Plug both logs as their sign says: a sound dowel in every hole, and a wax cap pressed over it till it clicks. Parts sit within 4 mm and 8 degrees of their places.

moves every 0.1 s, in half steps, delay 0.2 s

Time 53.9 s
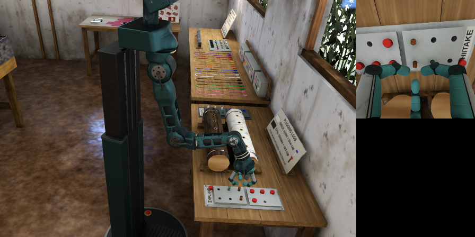C531 R582753522500600501419499558026t500478637i518510636m482511636e504702545

R500526500
R500516500
R500506500
hold
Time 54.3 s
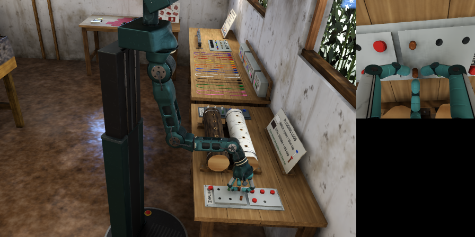C531 R582761522500600500419500558026t500478637i518510637m482511636e503702545

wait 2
Rt500506500i496497500m504498500
hold
Rt500506500i496497500m504498500
Rt500504500i495497500m504498500
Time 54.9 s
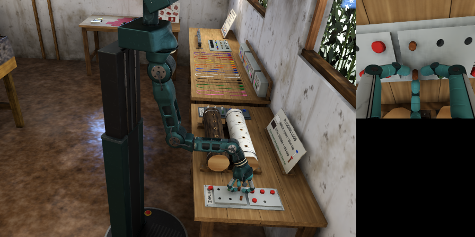C531 R582762522500600500419500558024t500480637i517510637m482510636e503702545

Rt500504500m504498500
Rt500504500i495497500m504498500
Rt500505500i495497500m504498500
Rt500501499i498499498m502499499
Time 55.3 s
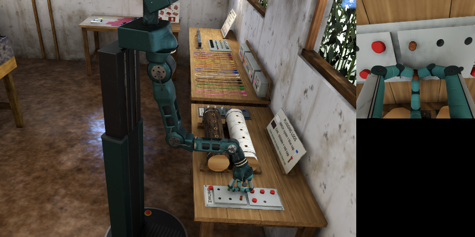C531 R582762522500600500419500558011t500487637i512507637m487507636e503702545

Rt500503497i495497495m505497496
Rt500505494i492495492m508495493
R500492500
R500474500t500505496
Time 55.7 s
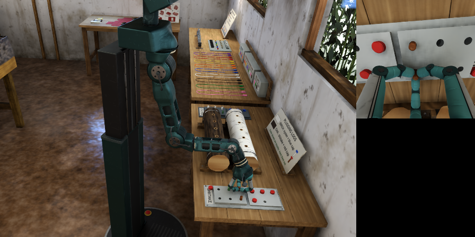C531 R582762522500600500419500558008t500488637i510506637m488507637e503702545

R500448500
R498424502
R498408506
R498402516500498502500
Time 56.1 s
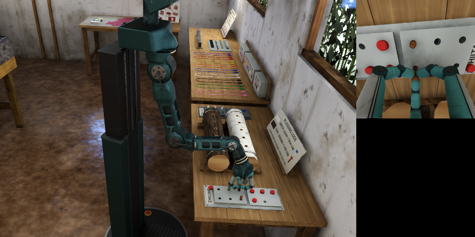C531 R582756523500600500419500558007t500489635i510506636m489506636e503702545

R493402528500494502500
R489408544500490500500
R484426564500484500500
R478450581500480502500
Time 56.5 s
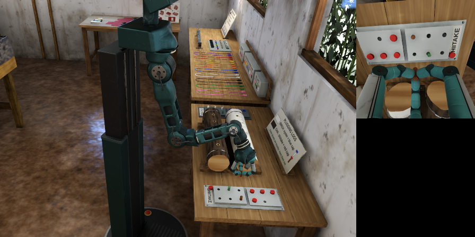C531 R581736526500600500418500557007t500489635i510506636m489506636e505701546

R474472593502476502500
R473488599502472502500
R473498599500472502500
R473500599500470502500
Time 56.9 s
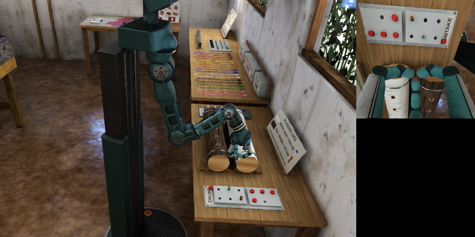C531 R577724542501600500410501544007t500489635i510506636m489506636e505701549

R473500601502470500500
R473500601502468500500
R473502599502468500500
R473500601502470500500
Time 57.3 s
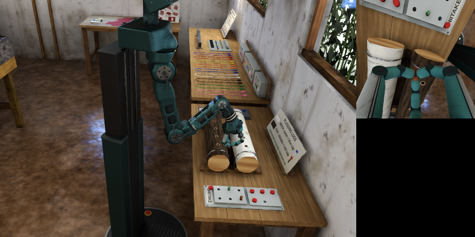C531 R571723564500600499403500523007t500489635i510506636m489506636e500702554

R473502599502470502500
R476504593502470502500
R480508578502476500500
R487514554502484500500
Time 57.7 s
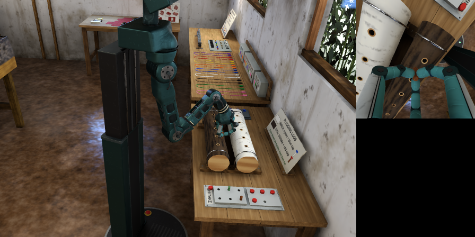C531 R564723585500600499400500500007t500489635i510506636m489506636e499702558

R491516530502492500500
R496508512
hold
Rt500504498
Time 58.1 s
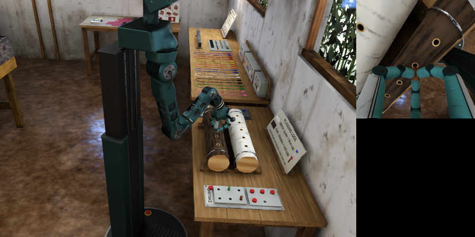C531 R561726598500600500401500487007t500489635i510506636m489506636e499702561

hold
hold
hold
hold
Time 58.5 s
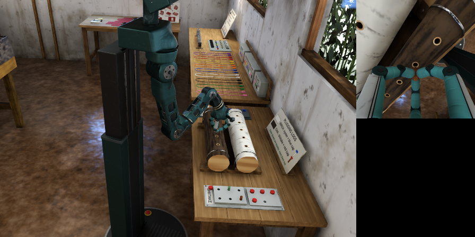C531 R561726598500600500401500487007t500489636i510506636m489506636e498702560

R500502498
R500508498
R500512500
R500512500
R500510500
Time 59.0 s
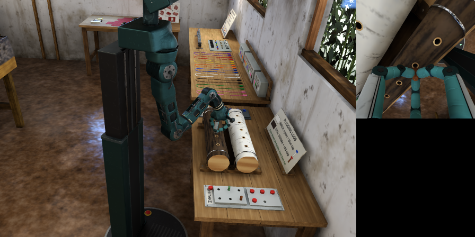C531 R561727598500600500401500487007t500489636i510506636m489506636e498702560

R500512498
R500512498
R500512500
R500510500
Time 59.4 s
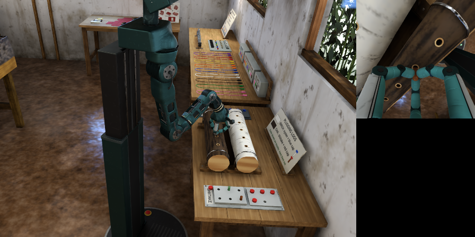C531 R561730598500600500401500487007t500489636i510506636m489506636e497702559

R500510500
R500512500
R502512500
R502512500
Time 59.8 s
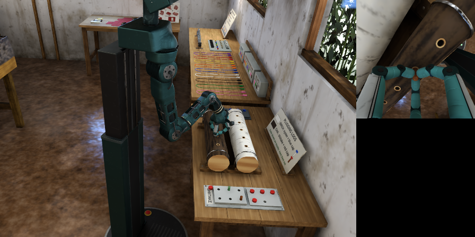C531 R561732598500600500401500487007t500489636i510506636m489506636e496703559

R500510500
R500508500
hold
hold
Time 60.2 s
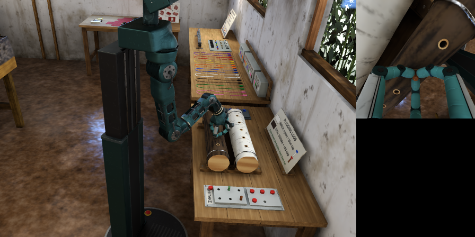C531 R561735598500600500401500487007t500489636i510506636m489506636e496703558

Ri493496495
Rt500502499i496498498m504498498
Rt500499500i499500500m501500500
Ri501500500m499500500
Rt500498500i502501500m498501500
Rt500498499i502501499m498501499
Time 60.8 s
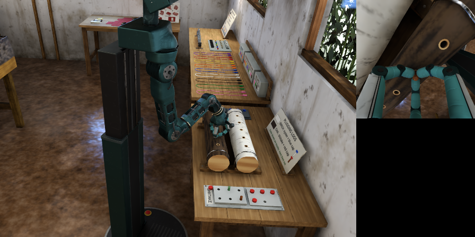C531 R561735598500600500401500487008t500488636i510506636m489507636e495703558

Rt500497499i503502499m497502499
Rt500493500i506504500m494503500
Rm496503501
hold
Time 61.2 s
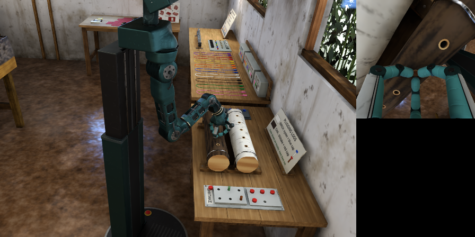C531 R561735598500600500401500487013t500485635i512507636m486508635e495703558

hold
R500490498
R500474496
R504470482500506500500
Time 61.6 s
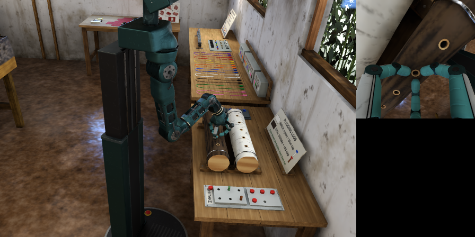C531 R561735598500600500401500487025t500479636i518510636m482510636e495703558

R511474456498514500500
R516484430498522500500
R518492408500528500500
R521496398500534500500
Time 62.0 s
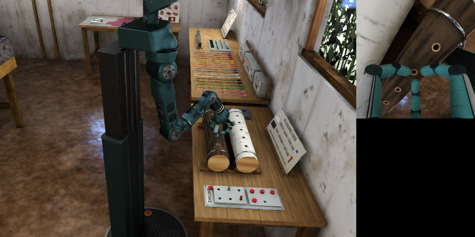C531 R562730593500600500400500492025t500479636i518510636m482510636e497703558

R523498397500536500500
R523500397500536500500
R523502397498534500500
R523500397498534500500
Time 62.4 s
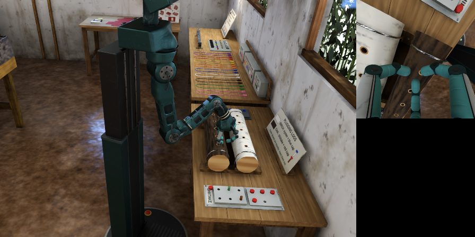C531 R567728573500600501401500516025t500479636i518510636m482510636e496703554

R523500397498534500500
R523500397498534500500
R523502397498532500500
R523508399498530500500
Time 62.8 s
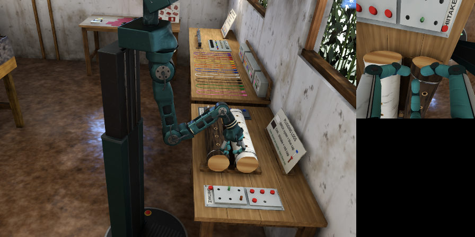C531 R572729550500600501409500541025t500479636i518510636m482510636e498703551

R523516401498530500500
R523528403498528500500
R520544408498524500500
R516562420498520500500
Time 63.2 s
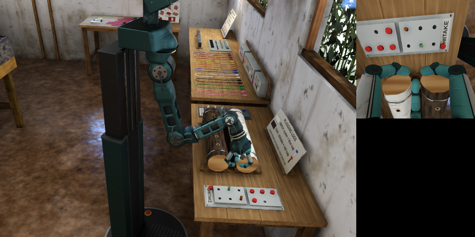C531 R577730528500600501421499561025t500479636i518510636m482510636e504701546

R514578436498516498500
R509584456498510498500
R505582476
R502568492498502498500
